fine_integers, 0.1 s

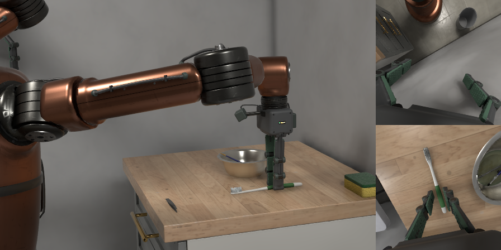R 559 -545 26, 0 0 -100, 71 71 0, 29. L 516 349 275, 0 0 -100, 0 100 0, 138. Camera -804 -1121 480, 84 50 -21, 51 -86 -4
55902,-54546,2601,11985,29014,-62,2875,51632,34854,27523,1,-31404,-15,13800

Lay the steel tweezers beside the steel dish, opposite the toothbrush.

54646,-53373,6420,10741,29805,127,4172,51621,34862,27533,0,-31409,-8,13800
